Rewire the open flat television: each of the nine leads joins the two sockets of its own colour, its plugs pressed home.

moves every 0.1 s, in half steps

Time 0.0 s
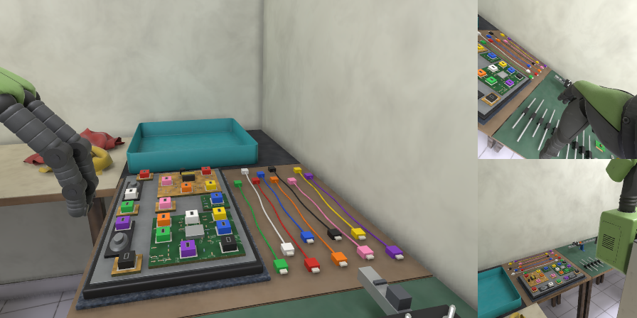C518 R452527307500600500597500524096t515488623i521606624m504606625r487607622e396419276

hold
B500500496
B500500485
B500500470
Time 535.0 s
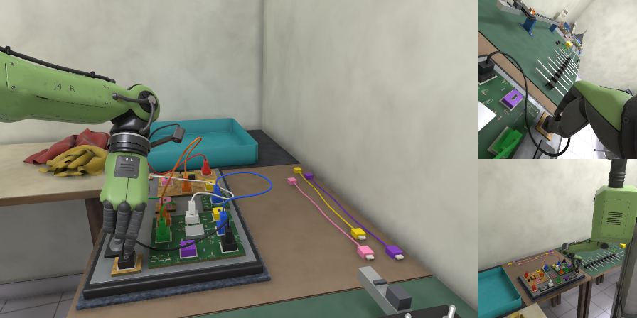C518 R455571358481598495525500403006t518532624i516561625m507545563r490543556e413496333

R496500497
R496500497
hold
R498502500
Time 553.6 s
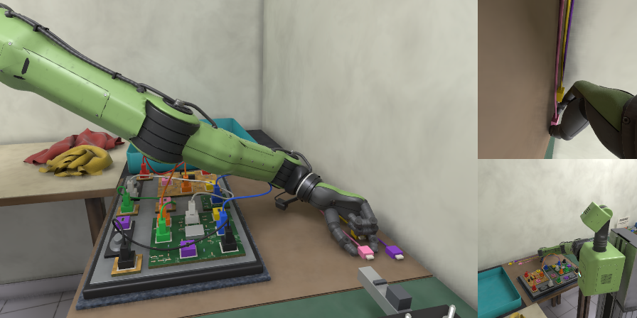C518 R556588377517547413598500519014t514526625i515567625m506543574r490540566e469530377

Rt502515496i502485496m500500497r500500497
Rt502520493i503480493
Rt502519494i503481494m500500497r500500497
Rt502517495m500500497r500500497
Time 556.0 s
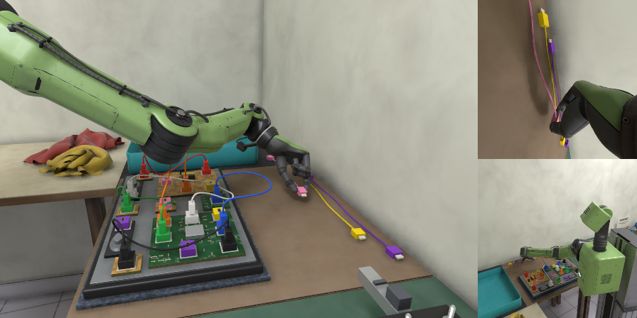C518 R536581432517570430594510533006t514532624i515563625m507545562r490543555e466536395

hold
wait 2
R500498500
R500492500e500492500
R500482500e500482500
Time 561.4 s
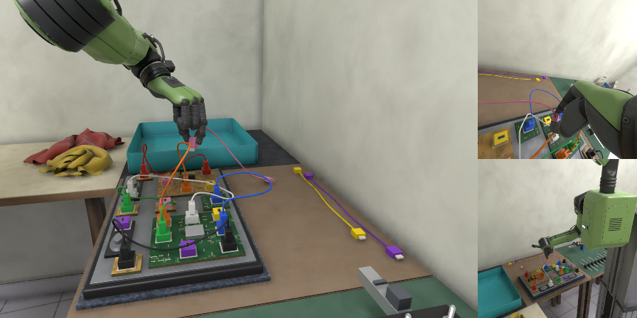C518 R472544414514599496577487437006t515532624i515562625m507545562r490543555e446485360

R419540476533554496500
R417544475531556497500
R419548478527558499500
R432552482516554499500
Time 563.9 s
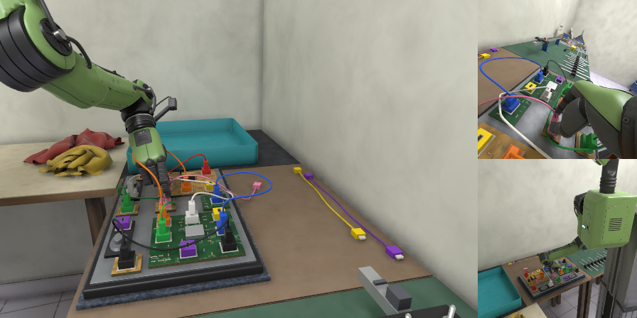C518 R459571409522597504522499402007t515532624i515562625m507545562r490543555e426499367

R496504497500500502500t501511497i501490497
R494502497t501513496i502489497
R492502497t501515496i502487497
R492504497t501516495i502485496
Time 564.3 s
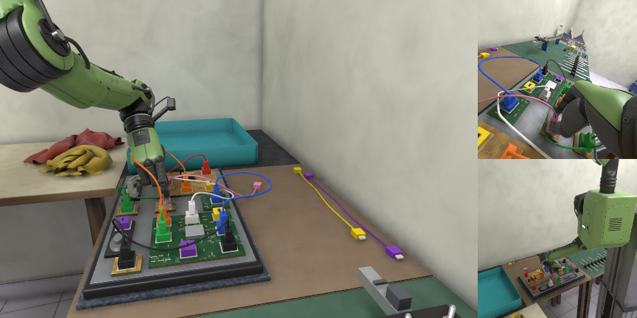C518 R458571409522598504522499402006t515532624i516562625m507545562r490543555e426499366

R490504496500500502500t501518494i502483494
R490504496t501519493i503481493
R490504496
R492504497500500502500i503482493
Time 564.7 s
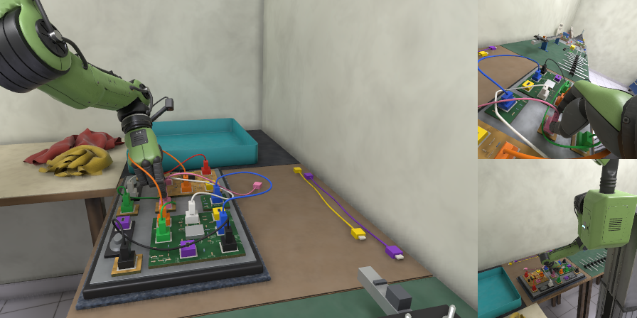C518 R457571409521598504522499402006t515532624i515561625m507545562r490543555e425499366

R496504497
R500504498
hold
R500504498
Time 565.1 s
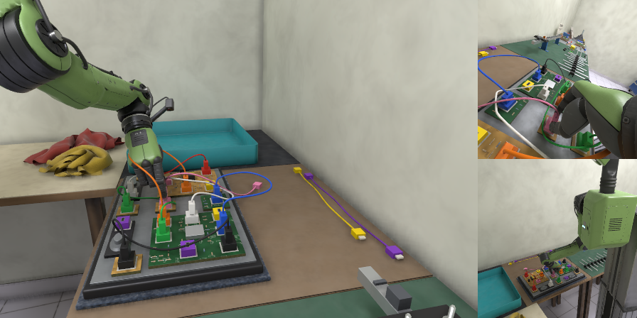C518 R457571409521598504522499402006t515532624i515561625m507545562r490543555e425499366

hold
hold
Rt502524492i504479492m500500501r500500501
Rt503536484i506468484
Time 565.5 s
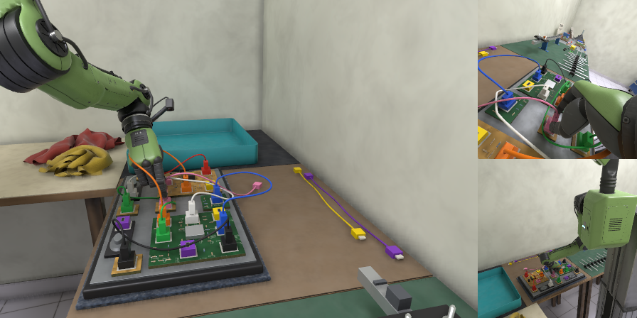C518 R457571409521598504522499402006t515532624i517561625m507545563r490543556e425499366

Rt504539481i507465481
R501504496495496503500t504539480i506464480
R503502492493494505500
R501502492496506499500r500500499
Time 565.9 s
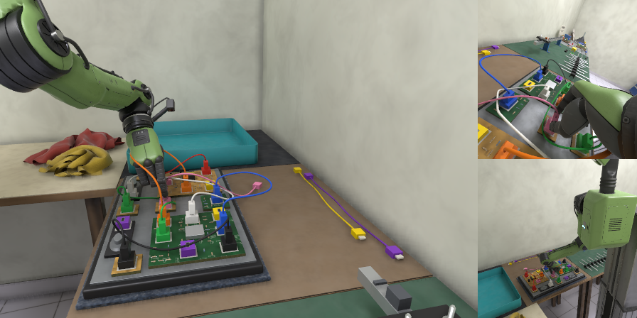C518 R457571409519598502524497403005t515533624i516561625m507545563r490543556e426499366

R497504493499518492500
R498504498496512497500
R499504504491500506500
R501504504489488514500
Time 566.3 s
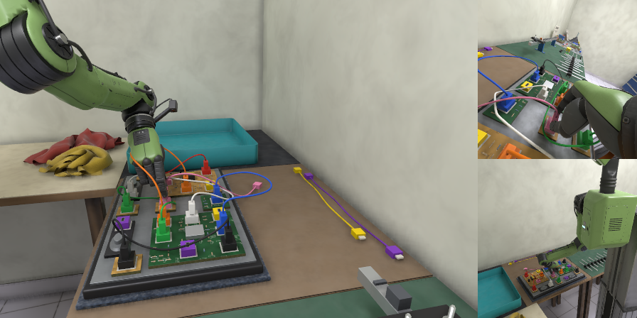C518 R457571409520598498519494402004t515533624i516561625m507545563r490543555e425500370

R502504500493480515500
R499506492504490503500
R497506483512504492500
R498508487501510494500
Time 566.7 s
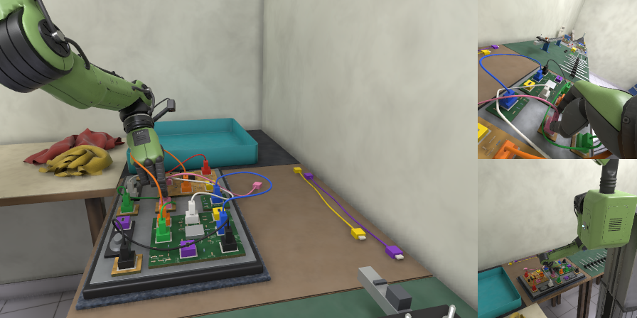C518 R457571409520598502524497403005t515533624i516560625m507545563r490543555e426499367

R501508494490510500500
R498510498496512497500
R496510497507510493500
R499510492501494504500
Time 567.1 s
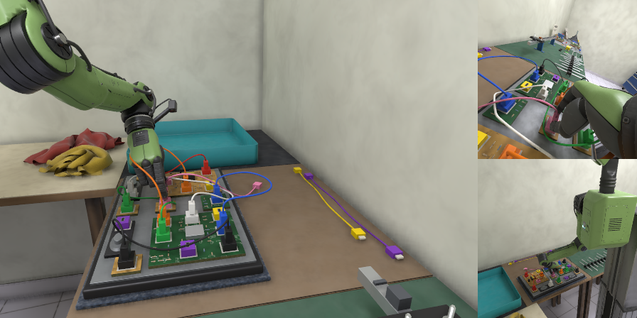C518 R457571409522598500517496402005t515533624i516561625m507545563r490543555e425500369

R504510490491478517500
R503510494494484511500
R499510494504498501500
R499512492503506496500
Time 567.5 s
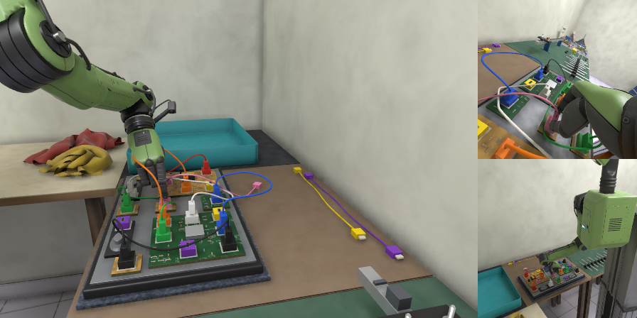C518 R457572409518598501525496403005t516533624i516561625m507545563r490543555e426500368

R501514492496508499500
hold
R499514492498502500500
R501512492500502500500
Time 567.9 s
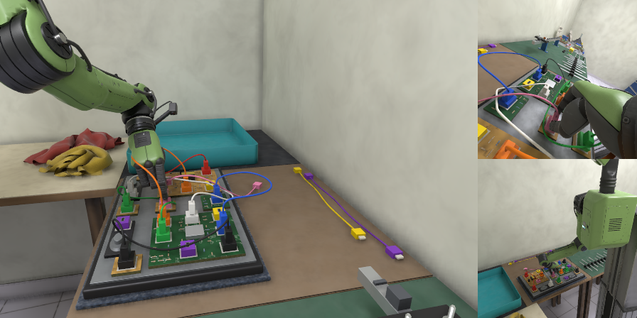C518 R457572409519598499522495403005t516533624i516561625m507545563r490543555e425500369

hold
hold
hold
R501510492
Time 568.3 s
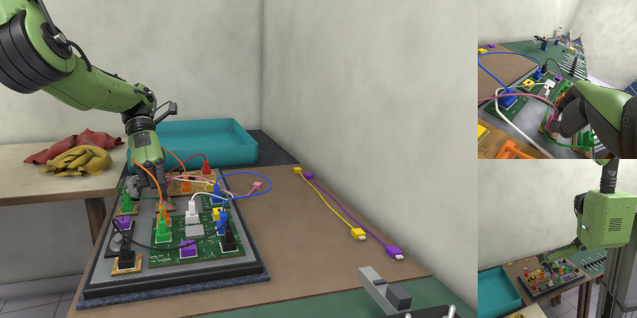C518 R457572409519598499522495403005t516533624i516561625m507545563r490543555e425500369

R501512492497496504500
R499512492497494506500
R501514494493504503500
R501516496492512501500
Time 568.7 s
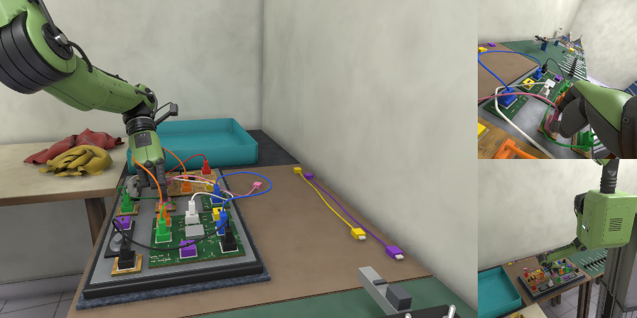C518 R457573409517598497521493402004t516533624i516561625m507545563r490543555e425500370

R501516494496506501500
R502516490499498504500
R504518490499496504500
R504520490
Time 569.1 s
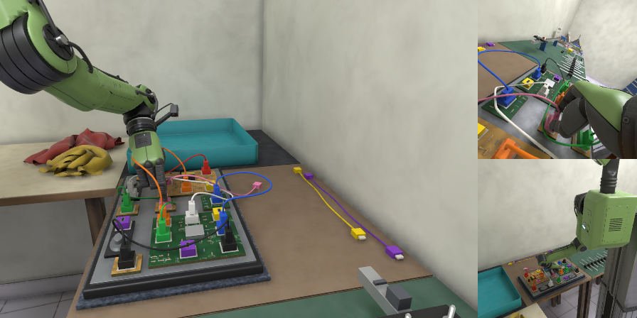C518 R457573409517598497521493403004t516534624i516561625m507545563r490543555e425501371

hold
R504520490
hold
R504520490500500502500
hold
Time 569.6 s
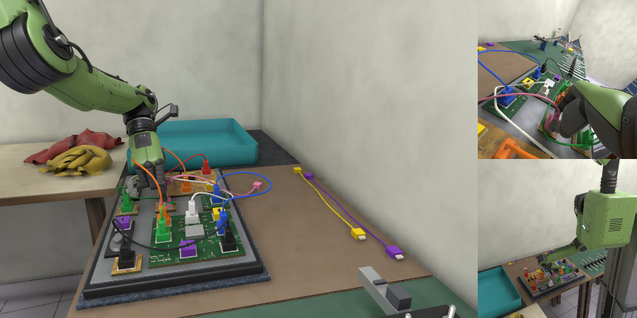C518 R457573409517598497521493403004t516534624i516561625m507545563r490543555e425501371

Rt503529488i505472487
R503514492t501510497i502490497
R503508496t500499500i500501500
R502504498t500498500i500502500
R502500500500500500500t499498500i499503500
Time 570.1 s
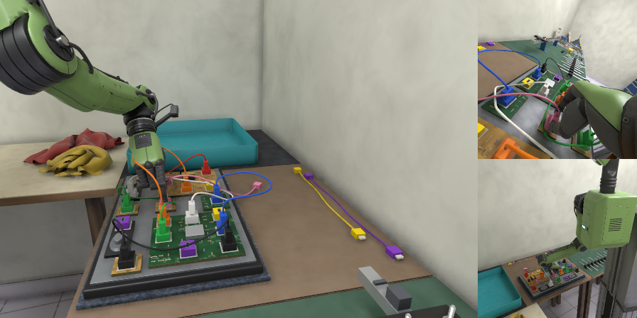C518 R457573409517599497522493403008t516531624i516563625m507545563r490543555e425501371

Rt500497500i500504500
R498492500t500494500i500505500m500499505r500498505
R494470499505494497500t500495500i500503500m500500506r500497506
R492444497511486496500t499497500i499501500m500500506r500497507
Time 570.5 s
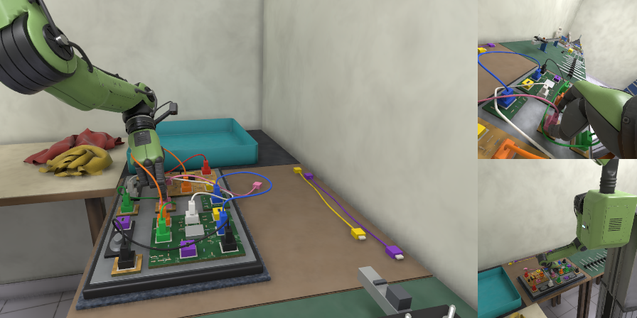C518 R456570409518598498523494403015t516526624i516568625m507544567r490541559e425500369

R489416492517476493500m500500506r500500506
R488394490522468492500m500499504
R489382494522462490500m500499503r500501503
R497382504520460489500m499500502
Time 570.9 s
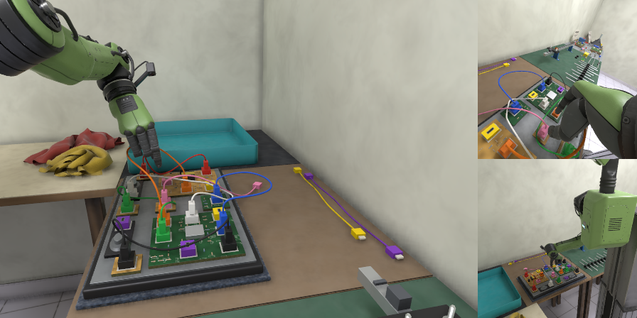C518 R455552408521597515541505409016t515525624i515568625m507543573r490541565e432491351

R519390518515462484500
R543402530512466480500
R566422542508472475500
R581438549507474473500
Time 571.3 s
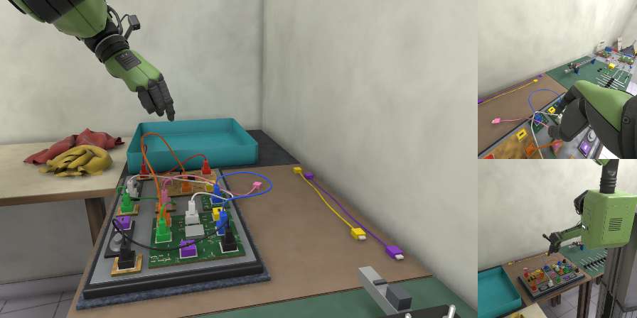C518 R462528415529590533566506425016t515525624i515568625m506543574r490541566e449476348

R590448552507472471500
R594454553505468472500
R596456555501468472500
R596458555497470473500
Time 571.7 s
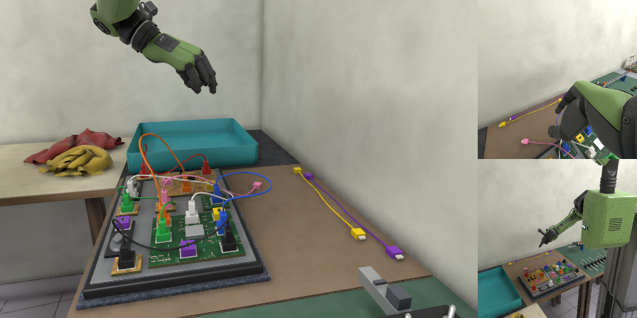C518 R483517427538582543581493442016t515525624i515568625m506543574r490541566e467457357

R594458557496474475500
R590458556498478475500
R573464545499484482500
R555472534500490486500
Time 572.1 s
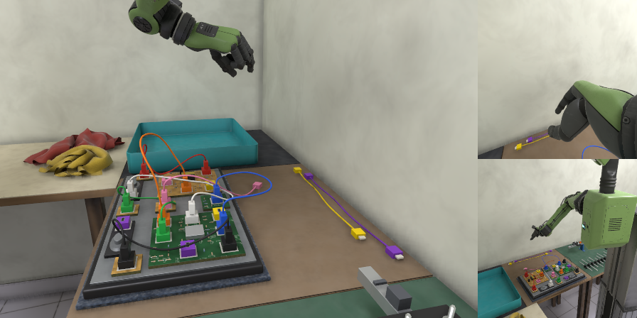C518 R502509439544576548587477457016t515525624i515568625m506543574r490541566e476440368

R529484517
R510492504
R500498498
hold
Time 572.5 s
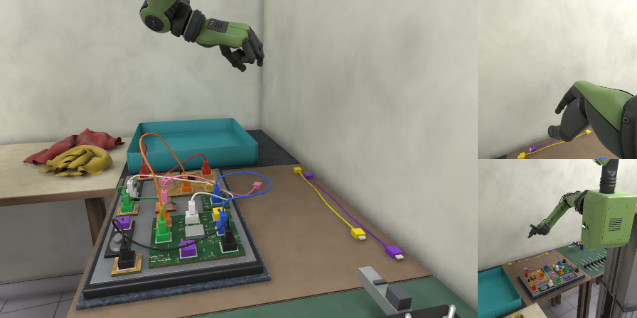C518 R506507441545574549587474458016t515525624i515568625m506543574r490541566e477437370

hold
R500504500
R500512500e500512500
R498522500e500522502
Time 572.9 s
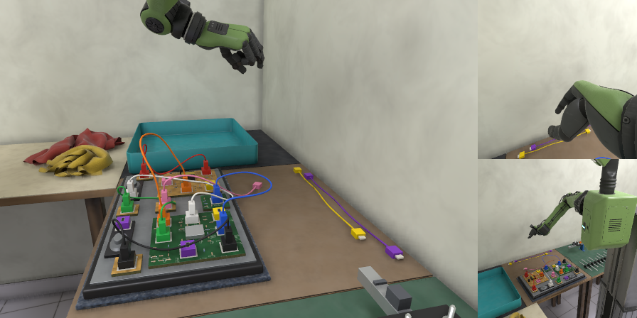C518 R506509441545574549587475458016t515525624i515568625m506543574r490541566e477438370

R498532500e500532502
R500540502e500540500
R500548502e498546498
R500554500e499552496
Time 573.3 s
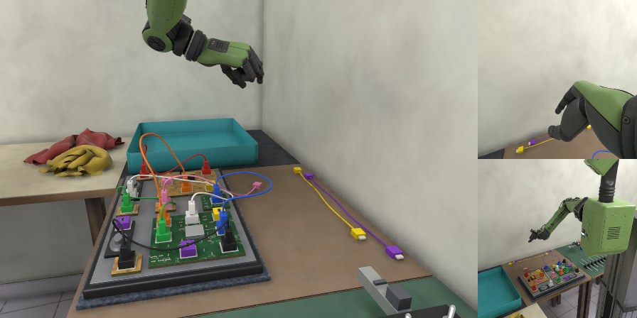C518 R506518441545574549587475459016t515525624i515568625m506543574r490541566e477446370

R498554500e499550496
R498552502e499548496
R498546502e500546498
R500548502e500546498
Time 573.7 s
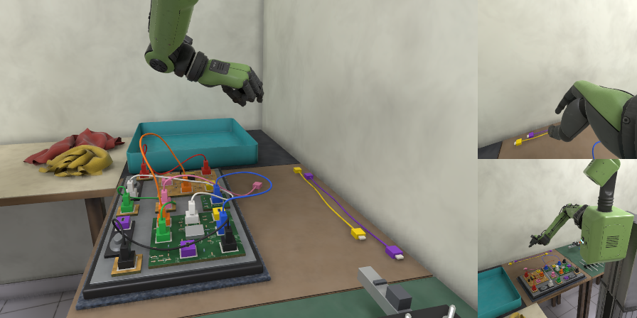C518 R506528441544575549588476459016t515525624i515568625m506543574r490541566e477457370

R500548502e500546500
R498548502e500544500
R498546502e500544500
R498546502e500546500
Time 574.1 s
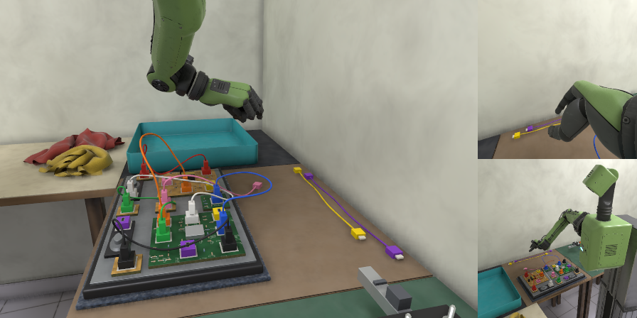C518 R506537441544575549588476459016t515525624i515568625m506543574r490541566e477467370

R498546502e500546500
R498548502e500544500
R500546502e500544500
R500548502e500546498
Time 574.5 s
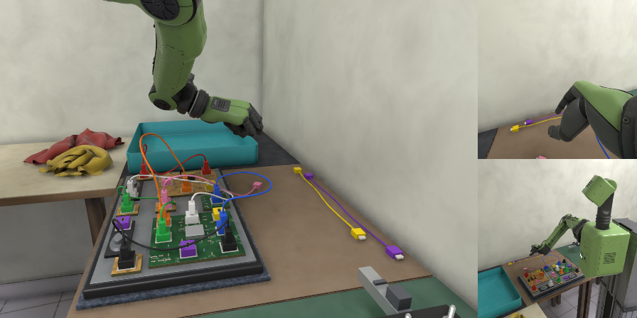C518 R506548441544575549588475459016t515525624i515568625m506543574r490541566e477477370

R500548502e500546500
R498548500e500546500
R498546502e500544500
R498548502e500546500
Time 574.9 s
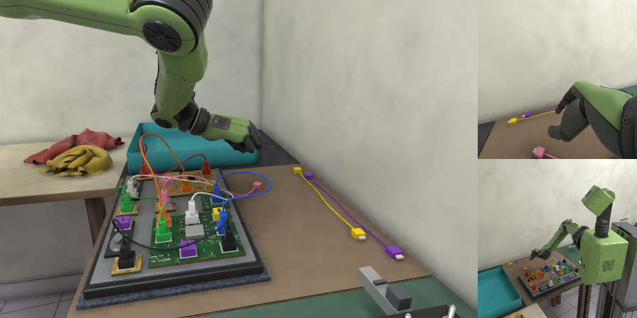C518 R506558441544575549588476459016t515525624i515568625m506543574r490541566e477487370

R500546502e500546500
R500548502e500546498
R500546502e500544500
R498540500e502540502
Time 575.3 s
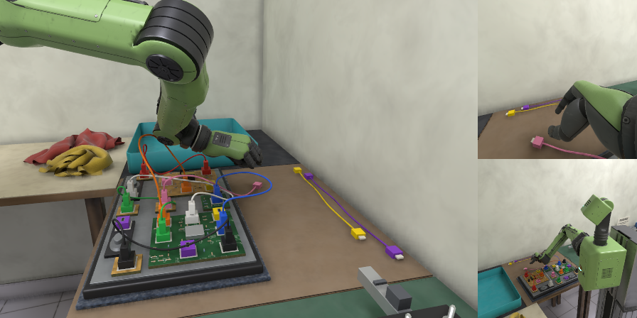C518 R506567441544575549588476459016t515525624i515568625m506543574r490541566e477497370

R498530500e501532504
R498520502e502522502
R500508502
R500502500
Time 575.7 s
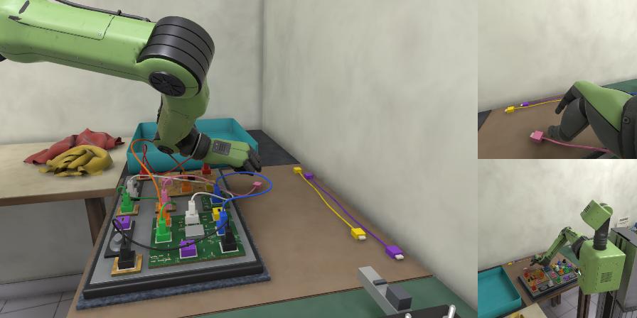C518 R506572441545574549587475458016t515525624i515568625m506543574r490541566e477502370

hold
hold
R500502500
R500510500503502505500
R498520500508504510500
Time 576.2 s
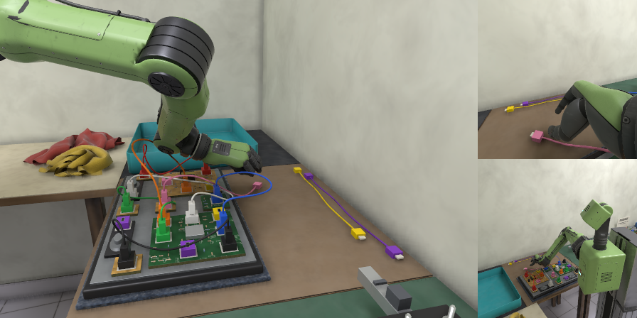C518 R506573441544575550587476458016t515525624i515568625m506543574r490541566e476503369

R498522498512506510500
R500520498513508508500
R500512500509506506500
R500506500
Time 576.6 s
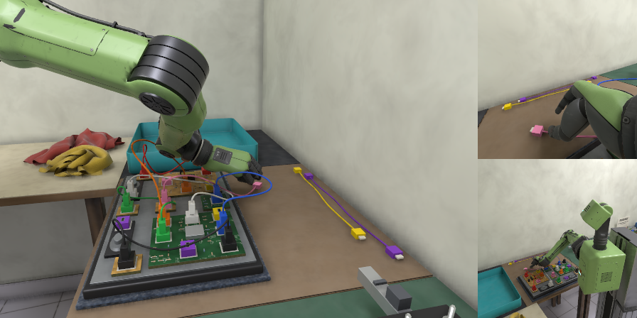C518 R505576441542573553587485452016t515525624i515568625m506543574r490541566e475508366

R500502500502500500500
hold
hold
R505510509503498505500
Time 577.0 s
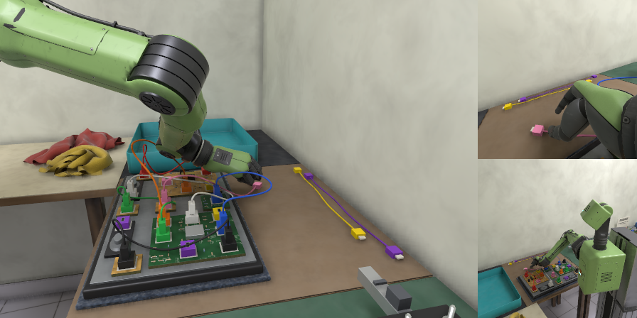C518 R506577441542573554587487452016t515525624i515568625m506543574r490541566e475508366

R509518520508494510500
R513526529510490512500
R515530533510490512500
R513530529508494512500
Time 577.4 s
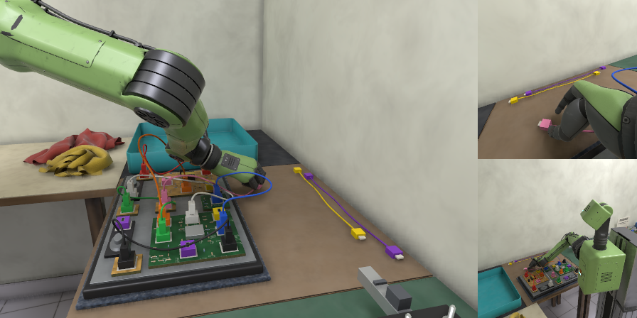C518 R508582447532572561590497456016t515525624i515568625m506543574r490541566e472514365

R512526522505496507500
R509520516501498504500
R504514511
R501506504
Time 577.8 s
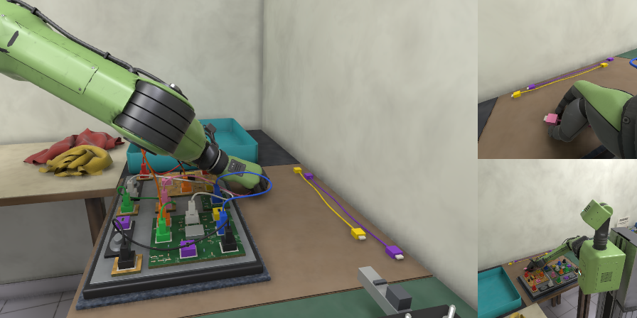C518 R510587450528572563591502458016t515525624i515568625m506543574r490541566e469523364

hold
hold
Rt500506499i500495499m500500499r500500499
Rt501512497i501489497m500500497r500500497
Rt501518495i502482495
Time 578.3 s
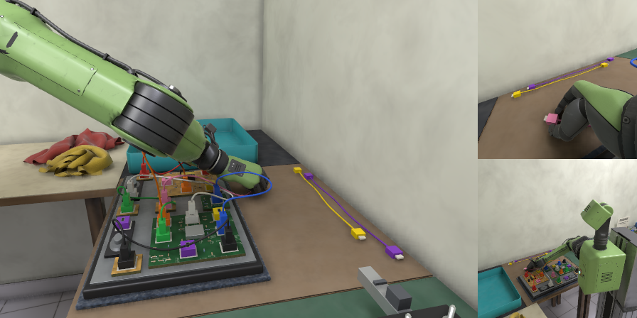C518 R510587451528573563591502458009t515530623i516564624m506543573r490541565e468523364

Rt501514496m500500497r500500497
Rt501510497i502489497m500500497r500500497
Rt501512497i502487496m500500497
Rt501509498i502490497m500500497r500500497
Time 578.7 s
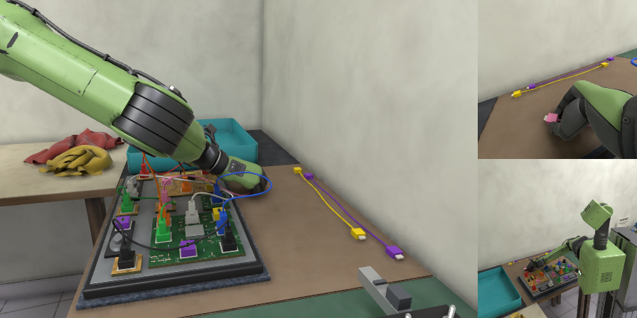C518 R510587451528573563591502458005t516532623i516562624m506543569r490541561e468523364

Rt500504499i500496499m500500497
R500502502500500500500t500505498i501494498m500500497r500501497
Rt500507498i501491498m500500497r500501497
Rt500510497i501490497
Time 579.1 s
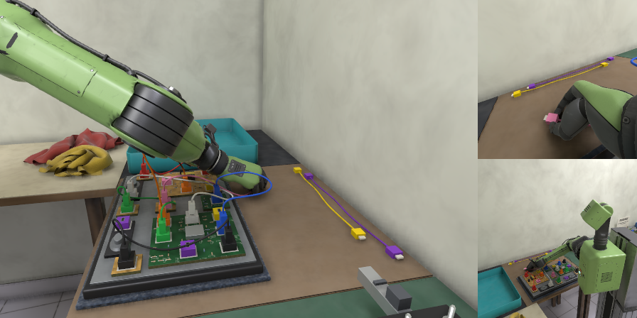C518 R509587451528573563591502458006t516532623i516563624m506543565r490541558e468524364

R502500500t500512497i501487496m500501498r500501498
R500494500e502490500
R500480500t501514496i502485495m500501499r500501499e502476500
R500462500t501509498i502491498m500501499e502462500
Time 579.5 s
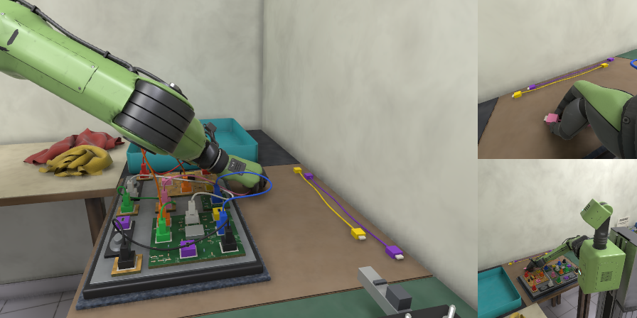C518 R510585451528572563591502458006t515532623i516562624m506544563r490543556e469521364

R500450500t501504499i501495499e504450501
R500442500e508440501
R500446500e506444501
R500452500500500502500t500506499e502450500
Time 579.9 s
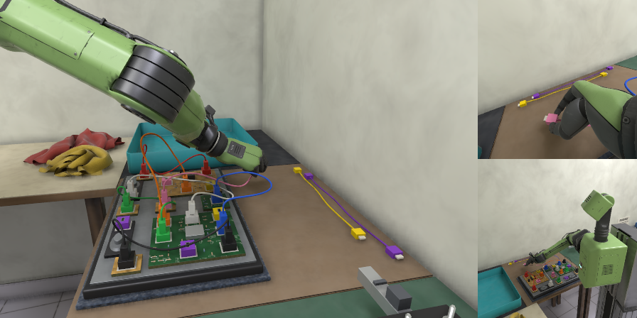C518 R510574451529572563591501458007t516531623i516562625m506545562r490543555e469510364

R500456500e500456500
R500452500e502452500
R500452500e502454500
R500458500e498460500
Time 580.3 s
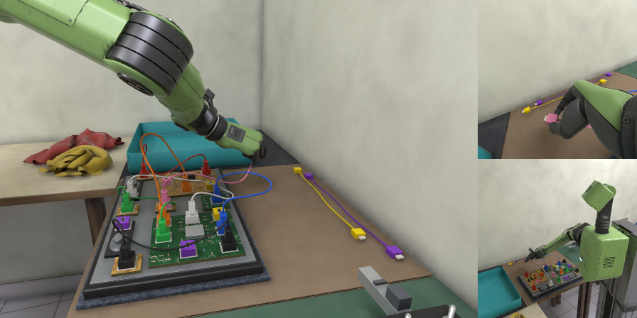C518 R510564451528572563591501458007t515531624i516562625m506545562r490543555e469500364

R500470500e494472499
R500486500
hold
hold
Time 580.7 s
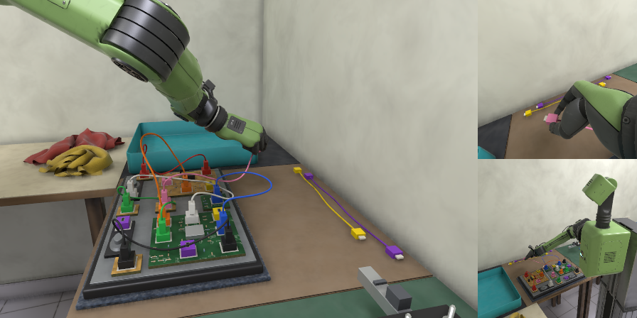C518 R510560451528572563591502458007t515531624i516562625m506545562r490543555e468496364

R500498502
hold
R498498500
R483492495492490497500
